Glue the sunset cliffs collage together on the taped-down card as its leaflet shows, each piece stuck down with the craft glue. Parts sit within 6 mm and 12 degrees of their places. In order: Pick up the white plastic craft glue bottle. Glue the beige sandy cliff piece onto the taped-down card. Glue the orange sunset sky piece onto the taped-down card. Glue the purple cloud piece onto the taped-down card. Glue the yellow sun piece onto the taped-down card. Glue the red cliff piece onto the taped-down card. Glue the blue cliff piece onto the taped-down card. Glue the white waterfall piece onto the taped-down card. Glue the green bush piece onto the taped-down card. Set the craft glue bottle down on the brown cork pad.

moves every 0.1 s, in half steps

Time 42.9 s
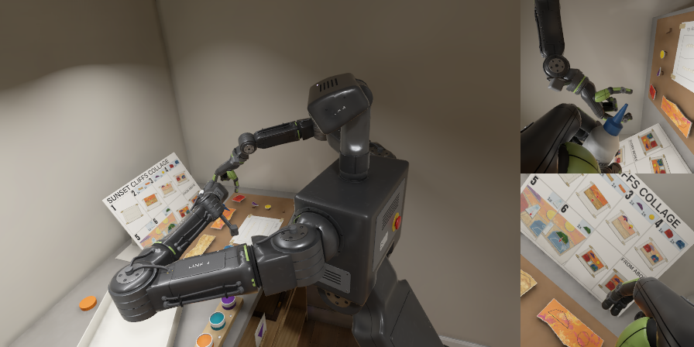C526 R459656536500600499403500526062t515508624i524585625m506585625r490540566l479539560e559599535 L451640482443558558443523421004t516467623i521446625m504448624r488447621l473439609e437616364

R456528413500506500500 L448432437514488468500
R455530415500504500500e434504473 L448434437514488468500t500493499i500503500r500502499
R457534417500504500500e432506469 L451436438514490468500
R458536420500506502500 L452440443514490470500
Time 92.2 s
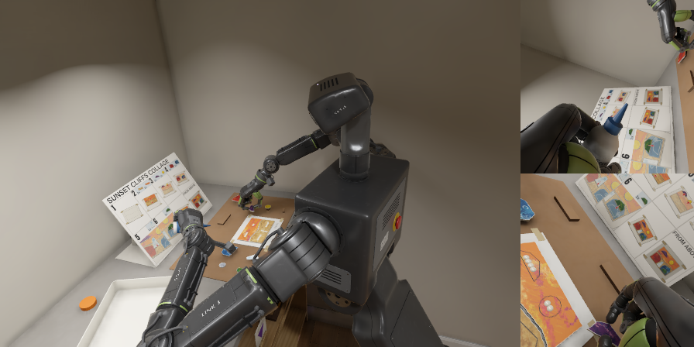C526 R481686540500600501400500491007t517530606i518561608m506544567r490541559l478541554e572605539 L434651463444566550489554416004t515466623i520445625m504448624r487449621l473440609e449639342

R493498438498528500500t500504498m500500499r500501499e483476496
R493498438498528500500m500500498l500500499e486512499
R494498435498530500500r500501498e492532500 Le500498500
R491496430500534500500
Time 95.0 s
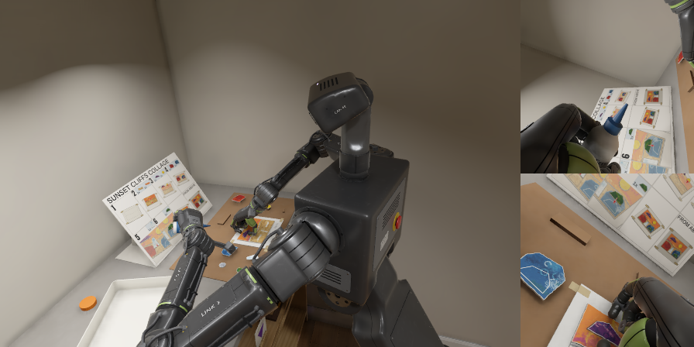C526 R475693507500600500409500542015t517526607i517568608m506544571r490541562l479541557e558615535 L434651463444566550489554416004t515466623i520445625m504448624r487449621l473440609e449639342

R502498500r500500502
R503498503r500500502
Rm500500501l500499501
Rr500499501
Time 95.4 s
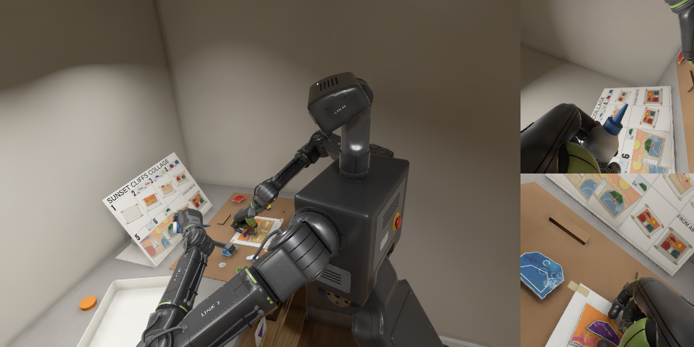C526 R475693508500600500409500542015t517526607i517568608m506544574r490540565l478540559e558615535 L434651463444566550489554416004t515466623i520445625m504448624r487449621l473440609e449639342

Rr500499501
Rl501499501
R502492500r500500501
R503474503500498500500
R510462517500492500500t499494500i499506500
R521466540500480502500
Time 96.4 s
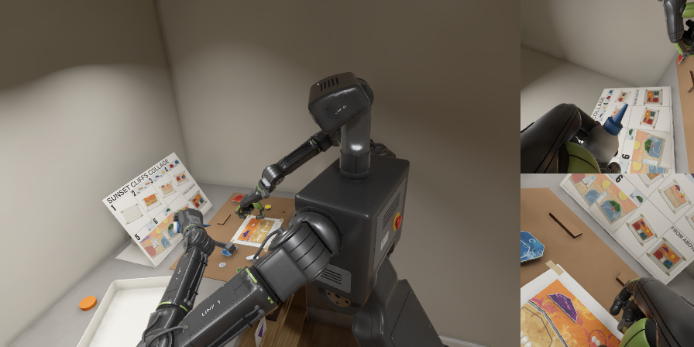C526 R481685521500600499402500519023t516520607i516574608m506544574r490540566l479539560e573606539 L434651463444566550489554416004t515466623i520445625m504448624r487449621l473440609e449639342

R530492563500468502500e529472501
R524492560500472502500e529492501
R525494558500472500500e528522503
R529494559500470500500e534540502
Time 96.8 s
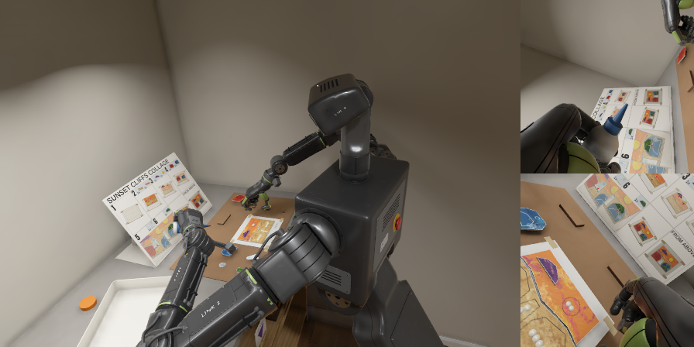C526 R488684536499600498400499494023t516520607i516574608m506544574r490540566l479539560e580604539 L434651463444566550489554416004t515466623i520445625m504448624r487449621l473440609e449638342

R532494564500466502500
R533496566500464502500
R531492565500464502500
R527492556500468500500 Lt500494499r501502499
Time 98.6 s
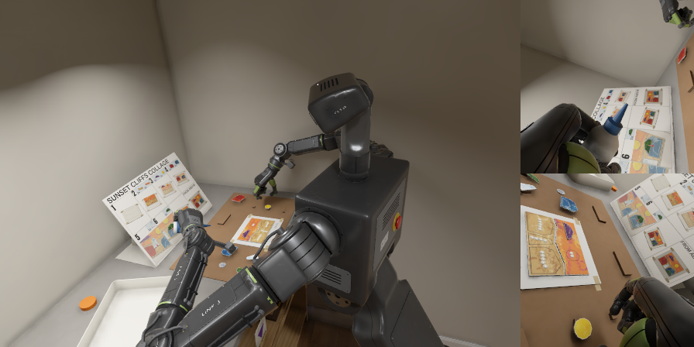C526 R497683556499600496411497455023t516520607i516574608m506544574r490540566l479539560e582615539 L434651463444566550489554416004t515466623i520445625m504448624r488449621l473440609e449638342

R508532477507488498500e496506499
R507536479504488499500e490506500
R504530484502492500500e490510500
R504524493
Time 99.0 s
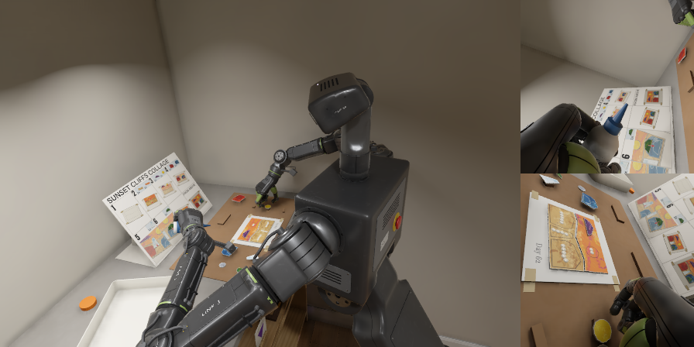C526 R499691552500600500414499448023t516520607i516574608m506544574r490540566l479539560e581617539 L434651463444566550489554416004t515466623i520445625m504448624r488449621l473440609e449638342

R503512497
hold
hold
Rt501505500i501495500
R500498498
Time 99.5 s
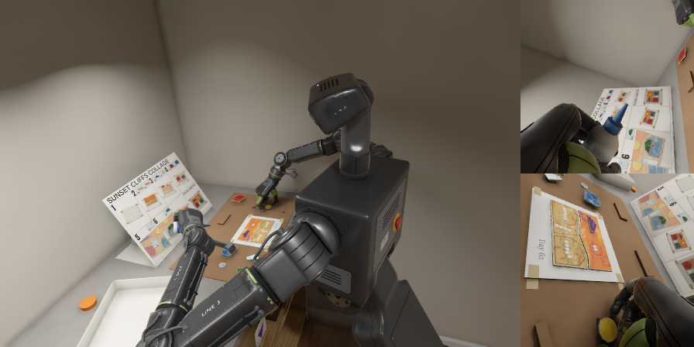C526 R499693552500600500415499448022t517521607i517572608m506544574r490540566l479539560e581618539 L434651463444566550489554416004t515466623i520445625m504448624r488449621l473440609e449639343

Ri501495500
Rt500502500i500495500
Rt500502500i500495500
Ri500495500
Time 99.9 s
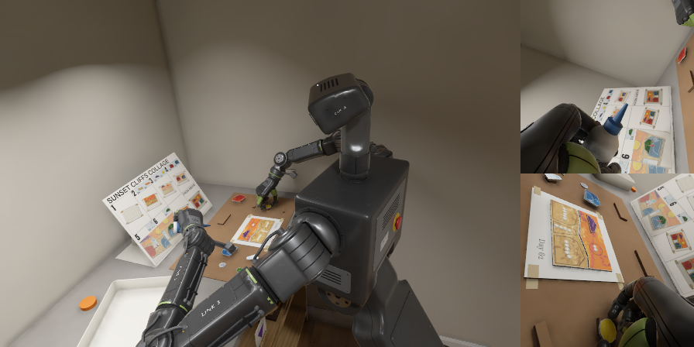C526 R499693552500600500414499448014t517526607i517566608m506544574r490540566l479539560e581618538 L434651463444566550489554416004t515466623i520445625m504448624r488449621l473440609e449639343

Rt500503500i500495500
Rt500500499i500499499
Rt500502498i501497498m500500498r500500498l500501498
Rt500503498m500500497r500500497l500500497
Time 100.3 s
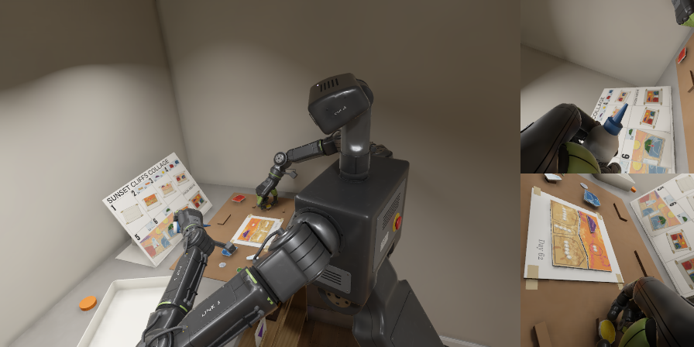C526 R499693552500600500415499448013t517526607i518564608m506544574r490540566l479539560e581618539 L434651463444566550489554416004t515466623i520445625m504448624r488449621l473440609e449639342

Rt501504499i501496499m500500497r500500497 Lr500501500
Rt500503499m500500497r500500497l501500497
Rm500500497r500500497
Ri500495498m500500497r500500497l501501498
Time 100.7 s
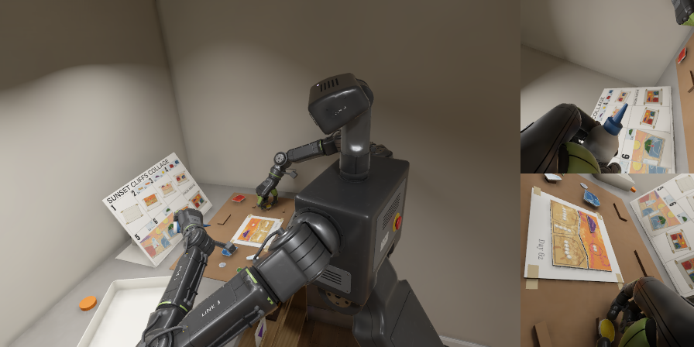C526 R499693552500600500414499448011t518528606i518565608m506544570r490540561l479539556e581618539 L434651463444566550489554416004t515466623i520445625m504448624r488449622l473440609e449639343

Rm500500497r500500497l500500498
hold
R501492496m500500497r500501498l500501498
R499482496
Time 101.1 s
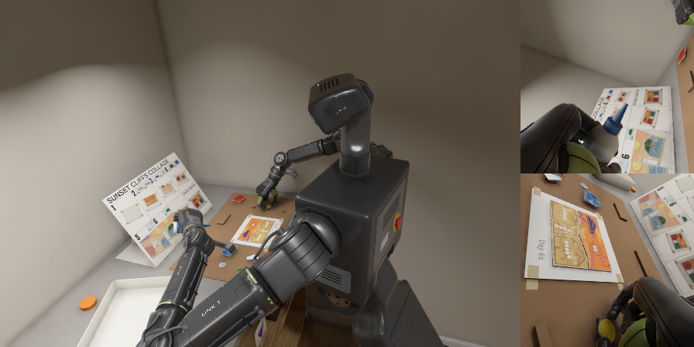C526 R499692552500600500414499448011t518528606i517565608m506544567r490540559l479540554e581617539 L434651463444566550489554416004t515466623i520445625m504448624r488449622l473440609e449639343

R496470491502504500500
R492462482502508500500t499501499m500501499r500501499
R487472468500518500500
R482484458500530500500
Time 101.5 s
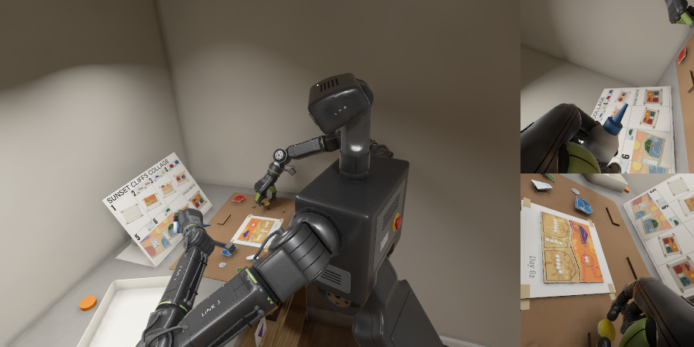C526 R497686548500600500411500454012t518528606i517565608m506545564r490542558l479541552e584614539 L434651463444566550489554416004t515466623i520445625m504448624r488449622l473440609e449639343

R479492453500534500500
R479494453500534500500
R478496455500534500500e487470503
R479496453500534502500e475464500
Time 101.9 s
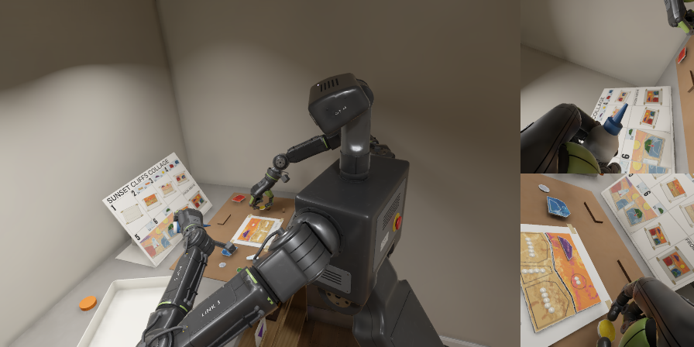C526 R492686539501600501402501479012t518528606i517565608m506545564r490542557l479541552e583608539 L434651463444566550489554416004t515466623i520445625m504448624r488449622l473440609e449639343

R479496452498534501500e475474500
R480498450498532500500i501494497r500501500e473492500
R478504449500532500500
R476508449500530502500
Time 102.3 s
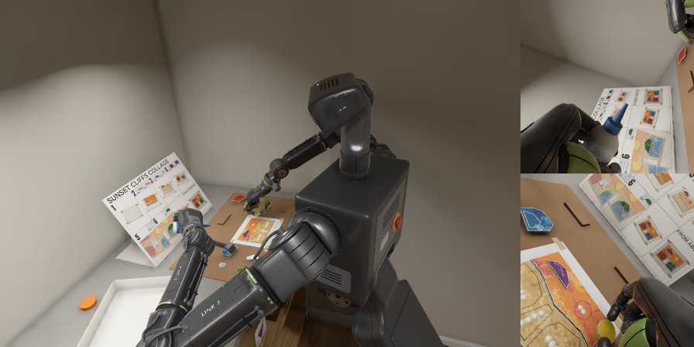C526 R487686529500600500400500503012t518528606i517564608m506545564r490542558l479541552e578605539 L434651463444566550489554416004t515466623i520445625m504448624r488449622l473440609e449638343

R478510455500522502500
R483510467500518500500
R492506482500532500500
R500502494500552500500
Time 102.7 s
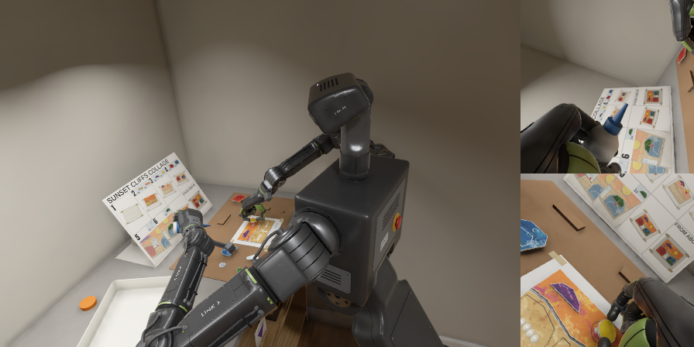C526 R483689522500600500403500522012t518528606i517564608m506545564r490542558l479541552e574610539 L434651463444566550489554416004t515466623i520445625m504448624r488449622l473440609e449638343

R502498499500572500500e470524495
R500498498500588500500
R499498498500596502500e434524485
R500500498500598500500
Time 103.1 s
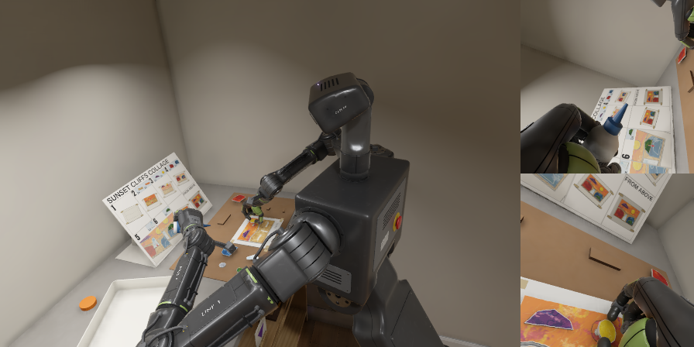C526 R483689522500600500427500568012t518528606i517564608m506545564r490542558l479541552e565616537 L434651463444566550489554416004t515466623i520445625m504448624r488449622l473440609e449638343

R500498500500598498500e418522473
R502500499499596498500e419514469
R502500499499582498500
R502498499500562498500e451510475
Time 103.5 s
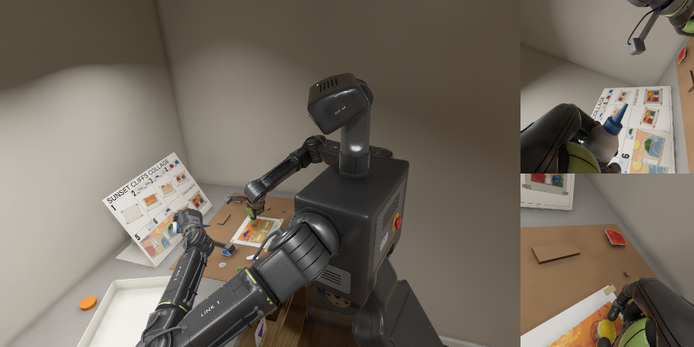C526 R483689522499600500489500599012t518528606i517564608m506545564r490542558l479541552e549620531 L434651463444566550489554416004t515466623i520445625m504448624r488449622l473440609e449639343

R504498499500536498500
R502498499500512500500
hold
hold
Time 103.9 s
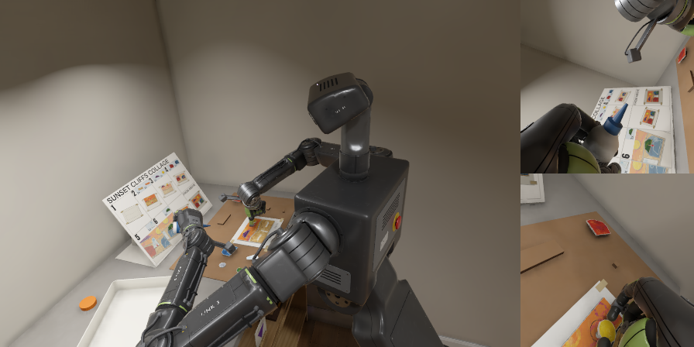C526 R483689521500600500511500599012t518528606i517564608m506545564r490542558l479541552e546621529 L434651463444566550489554416004t515466623i520445625m504448624r488449622l473440609e449638342

R502498500
hold
R503498503
hold
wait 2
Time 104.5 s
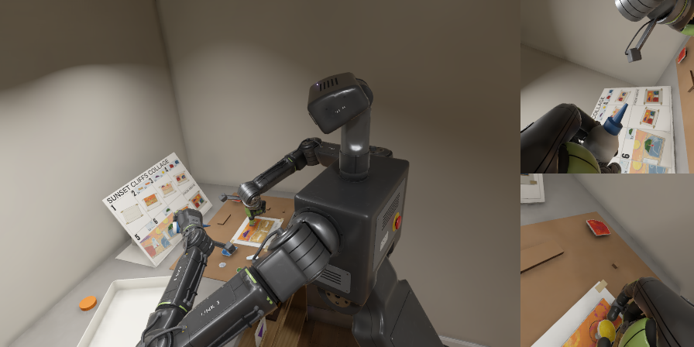C526 R483689522500600500511500599012t518528606i517564608m506545564r490542558l479541552e546621529 L434651463444566550489554416004t515466623i520445625m504448624r488449622l473440609e449638342

R501508502500504500500
R501518504500508500500
R500520502
R502514500
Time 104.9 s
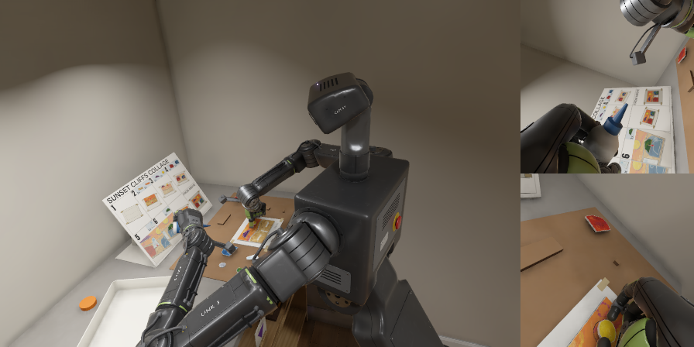C526 R483692522500600500515500599012t518528606i517564608m506545564r490542558l479541552e545623529 L434651463444566550489554416004t515466623i520445625m504448624r488449622l473440609e449638342

hold
Rt499501500i501496498
R502498500i500499500
R502496500t500499500i500501500
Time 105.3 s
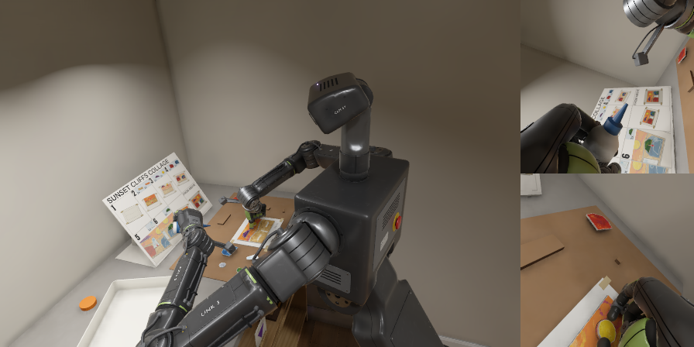C526 R483693523500600500515500599012t517528607i518564608m506545564r490542558l479541552e545623529 L434651463444566550489554416004t515466623i520445625m504448624r488449622l473440609e449638342

Rt500497500i500503500
Rt500494500i500505500
Rt499496500i499506500m500499504r500498503l500500502
Rm500499507r500498504l500499503
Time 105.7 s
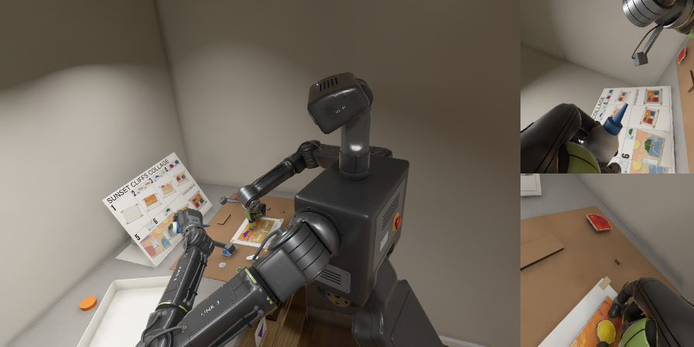C526 R483693523500600500515500599019t517523607i517569608m506544565r490542558l479541553e545623529 L434651463444566550489554416004t515466623i520445625m504448624r488449622l473440609e449638342

R502494500m500499507r500497504
R501478504500498500500m500500505r500498503
R499464514500494500500t500496500i500505500m500500503r500500502l500500502
R490464539500480500500t499489505i499510505m500500502r500500502
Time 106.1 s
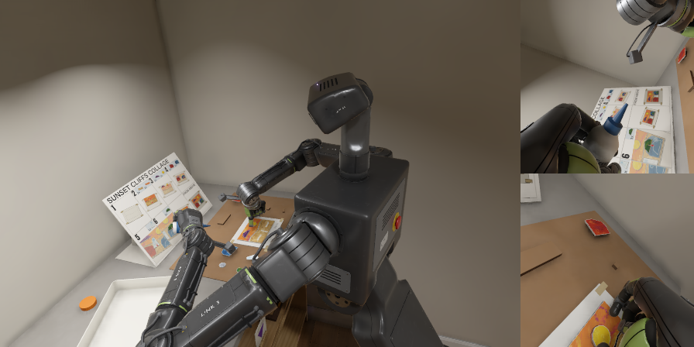C526 R483690523500600500513500599020t516522607i517572608m506544572r491539563l479540555e546621530 L434651463444566550489554416004t515466623i520445625m504448624r488449622l473440609e449638342

R484476564500468500500
R483484578500464500500i499505503m500500501r500500502l500500502e533476518
R483490578500462502500t499498501e531480516
R483490578500462502500e532486514
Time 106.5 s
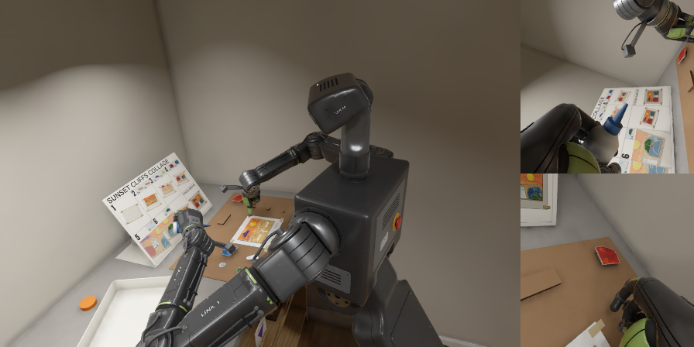C526 R478685539500600499487501599036t515512612i515581613m506543574r491539565l478540558e553616533 L434651463444566550489554416004t515466623i520445625m504448624r488449622l473440609e449638342

R483492578500462502500r500501501l501499501e530492512
R481492578500462502500e525496508
R481492576500462502500e515496506
R481494576500464500500
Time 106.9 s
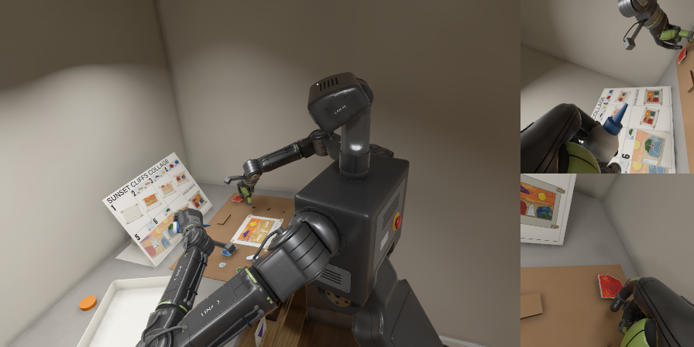C526 R474684556500600498459502591036t515512612i515581613m506543574r491540566l479539559e558614535 L434651463444566550489554416004t515466623i520445625m504448624r488449622l473440609e449638342

R483494576500464500500
R481490576501462502500
R481492576501464502500
R485494562501470502500
